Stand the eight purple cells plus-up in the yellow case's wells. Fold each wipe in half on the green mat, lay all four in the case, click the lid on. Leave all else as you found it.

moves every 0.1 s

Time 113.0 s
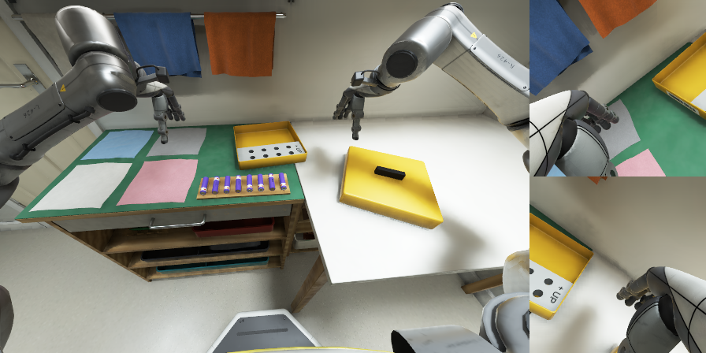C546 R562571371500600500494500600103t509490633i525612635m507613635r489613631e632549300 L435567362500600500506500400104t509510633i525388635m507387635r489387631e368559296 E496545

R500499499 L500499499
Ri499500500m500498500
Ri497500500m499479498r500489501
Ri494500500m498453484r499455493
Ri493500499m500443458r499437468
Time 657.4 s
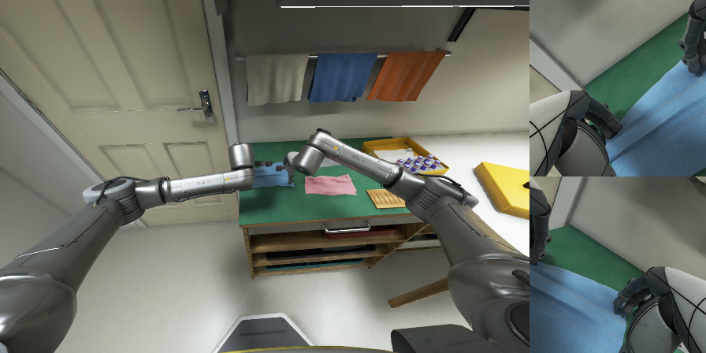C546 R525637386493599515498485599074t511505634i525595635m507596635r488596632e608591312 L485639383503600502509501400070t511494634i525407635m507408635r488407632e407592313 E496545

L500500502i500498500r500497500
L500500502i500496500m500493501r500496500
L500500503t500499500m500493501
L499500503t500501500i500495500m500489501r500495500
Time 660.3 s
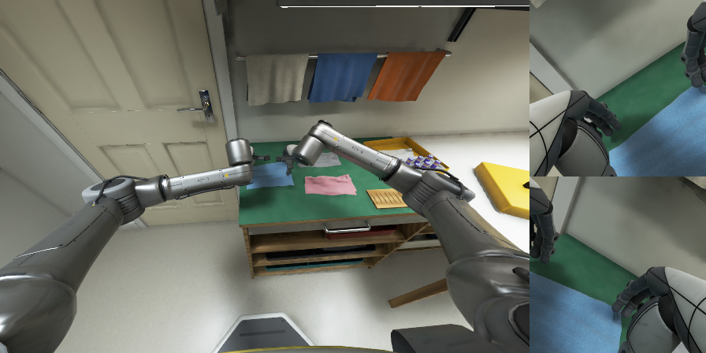C546 R524633393490598515497485599055t513515634i525586635m506587635r488588632e606588314 L486634391508599513507513401076t511496634i525404636m507404635r489401631e407591313 E496545

R498500508500499501500t501504500i500495500m500495500r500495500 L499501505504501498500t502490500i500510500m500510500r500510500
R499502507t500500501i500499500m500499500r500496500 L499502504t502491500i500510500m500510500r500510500
R499503506501500501500t500509499i500495499m500497499r500497500 L500503502t502491500i500510500m500510500r500510500e502500501
R499504504t500500501i500499500m500499500r500499500 L500504501t501491500i500505500m500505500r500505500e502500501
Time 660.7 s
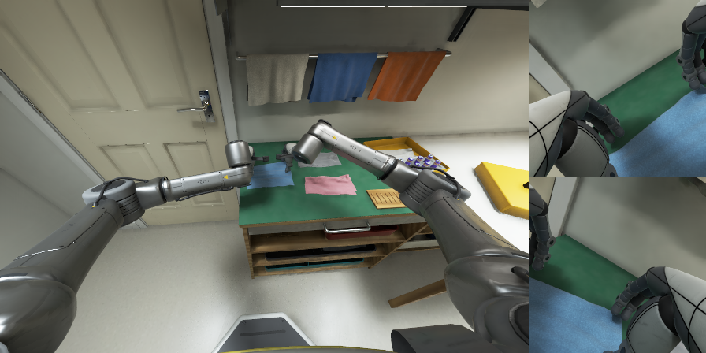C546 R524634396489598515496485599045t514521634i525581635m506583635r489583632e604588315 L486635393509598516507515401051t513484634i525417636m507417635r489414631e407592312 E496545

R499504502t500502500i500498500m500497500r500498500 L499504501501500500500t500497500i500504500m500504500r500505500e502501500
R499505501t500504499i500498500 L499504501t500497500r500504500
R500505500t500501500i500500501m500499500 L500503500t500495499i500504499m500502499
R500505500m500499500 L500504499t501487498i500508499m500504499
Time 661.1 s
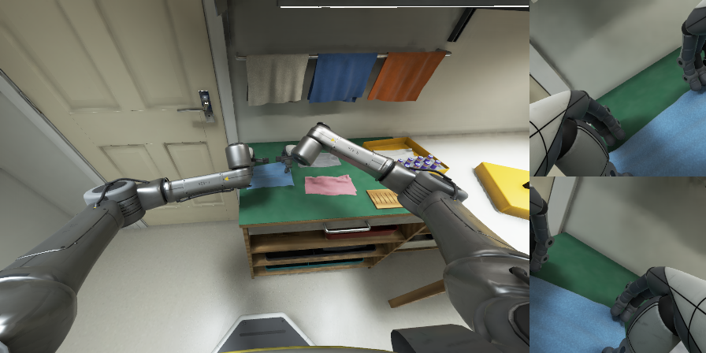C546 R524637397489598515496485599043t514522634i525581636m506581635r489581632e603589315 L486637394509598516507516401041t514478634i525421635m507420635r489418631e407593312 E496545

R499503501500499500500i500501500 L499503500500499500500t500499500i500499500m500500501
R498501504 L498501502t499504501m500499501
R497499506500498500500 L498499504500498500500
R497500508500498500500 L497500504500498500500t499505500
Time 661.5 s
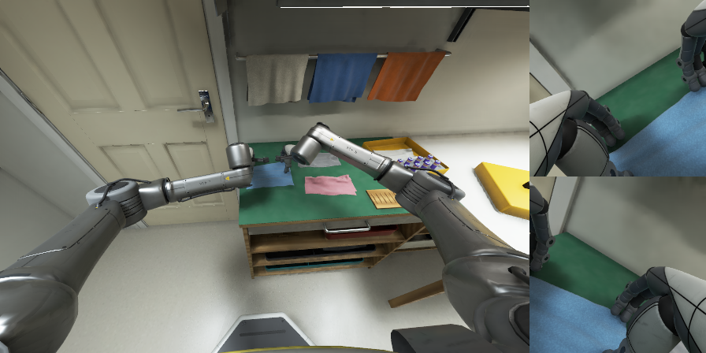C546 R523638399489598514494485599045t513520634i525581635m506581635r489581632e602590316 L485638395509598516509515402042t514478634i525419635m507420636r489418631e408593312 E496545

R497500508500498500500 L497500505500498500500t499504500
R498500509501498500500t500502499 L497501505500498500500
R497500509501498500500t501504499 L497501505501497500500
R497500509501498500500e493503503 L497501505
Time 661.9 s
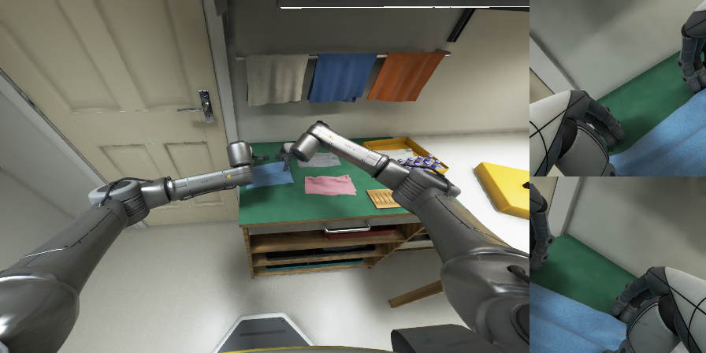C546 R522638403489598514491485598044t514521634i525581635m506581635r489581632e600589317 L484638398509598517512515402047t513482634i525419635m507419636r489418631e409593313 E496545

R497499508500498501500e493503503 L497501505500498500500t500499500
R497499508500498500500t500500501 L497501505500498500500t500497500
R497499508501498500500 L497501505501498500500
R497499508501498500500 L497501505501498500500t501496500
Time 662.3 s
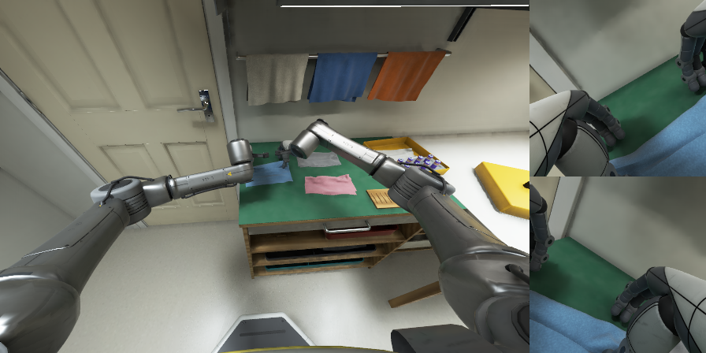C546 R521637406488598514488485598045t513519635i525581635m506581635r489581632e598588319 L483637400508598516514515402046t513481634i525419635m507419636r489418631e410593314 E496545

R498499508500498500500 L498501505501498500500
R497500509500498500500 L498501505501498500500t501496500
R497500508501498500500t500502499 L497501505500498500500
R497500508501498500500 L497501505500497500500
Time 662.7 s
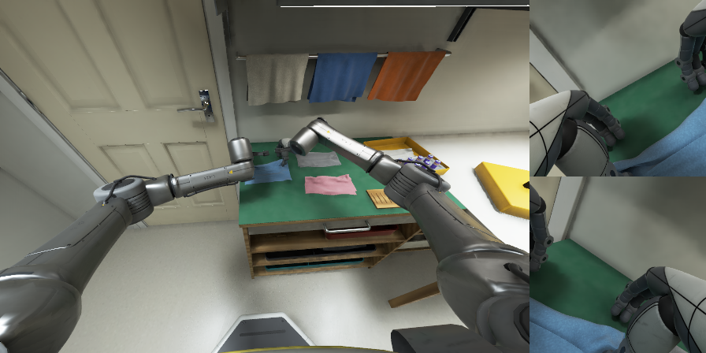C546 R520637410488598513485485598045t513520634i525581635m506581635r489581632e596587320 L483638402508598516517515403043t514479634i525419635m507419636r489418631e412593314 E496545

R497500508501498501500 L497501505
R498499508500498500500t500502500 L497501504501498500500
R498499508500498500500 L498501504501498500500
R497499508501498500500 L498501505501498500500
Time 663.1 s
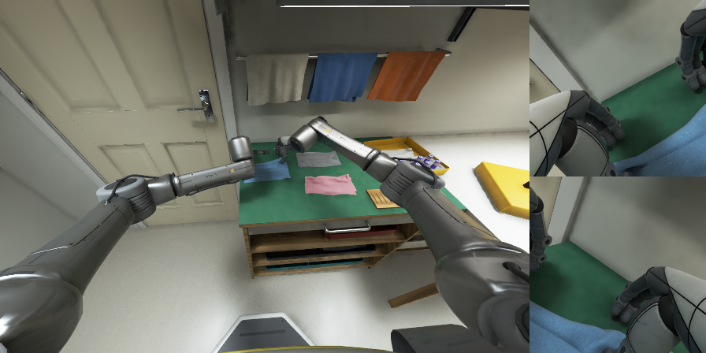C546 R519638414487598512482485597043t514521634i525581635m506581635r489581632e593587322 L482638404507598517520515403043t514478634i525419635m507419636r489418631e413593315 E496545

R497500508501498500500t500499500 L497501505501498500500
R497500508501498500500 L497501505500498500500
R497500508500498500500 L497501505500498500500t500499501e505496503
R497500508500498500500t500501500 L497501505501498500500t500500501
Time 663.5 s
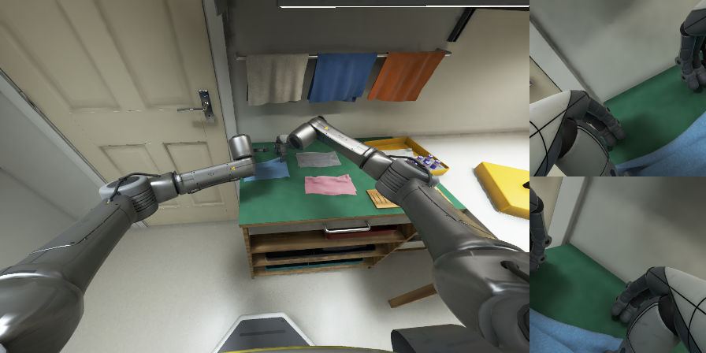C546 R518638418487598512479486597045t513520634i525581635m506581635r489581632e590586323 L481638407507598517523515404043t514479635i525419635m507419636r489418631e414592316 E496545

R497500508501498500500t500502500 L497501505501497500500
R497500508501498500500 L497501505t500499500
R498500508501498500500t500502500 L497502505501498501500
R498500508500498500500 L498502505501498501500t500498499
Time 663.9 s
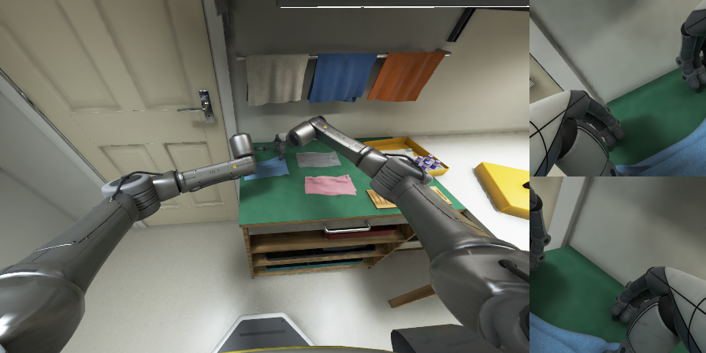C546 R517638421487598512476485596045t513520634i525581635m506581635r489581632e587585325 L480638409506598517526515405045t513480635i525419635m507419636r489418631e416591316 E496545

R498500506t500503500 L498502504500498500500
R498500504 Lt501497499
L499501500
Rt501504500
hold
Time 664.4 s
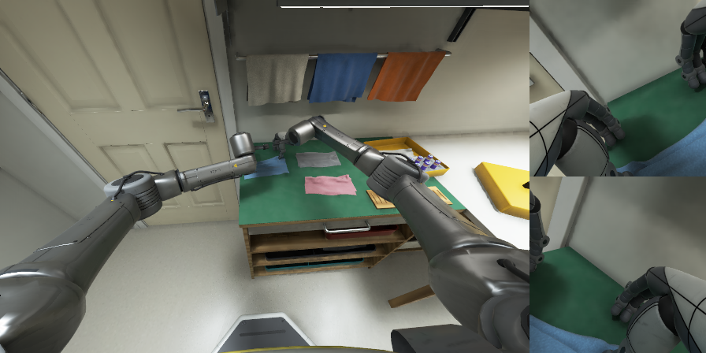C546 R516638423486598511476486596044t514520634i525581635m506581635r489581632e585585325 L480638410506598517528515405042t514478634i525419635m507419636r489418631e417591317 E496545

L499500499501500500500
R499500500501499500500 L499500500
R499500503 L499500502501499500500t500500501
R498500505501499500500t501503499 L498500503
L498501502500499500500
